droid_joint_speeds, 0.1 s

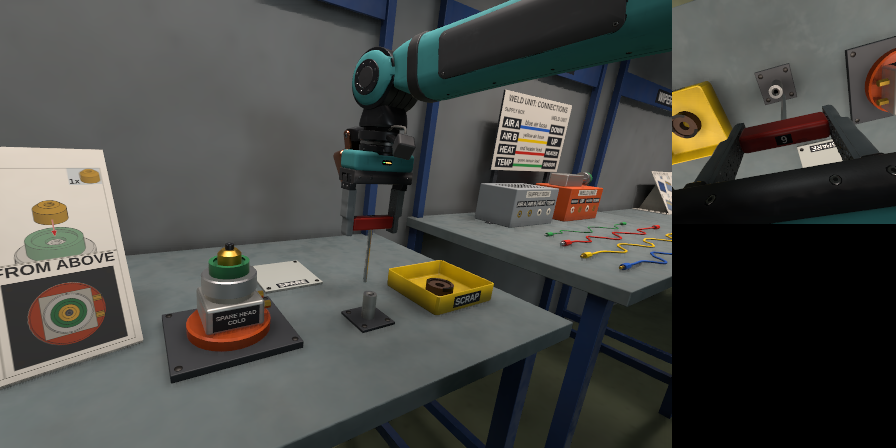R joints -26 -12 110 1 82 11, 489 210 173, -1 1 -100, -25 97 2, 79. Camera -12 402 306, 94 -25 -24, -24 -97 7

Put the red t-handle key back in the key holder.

[0.01, -0.01, 0.01, 0.00, 0.00, -0.01, 0.38]
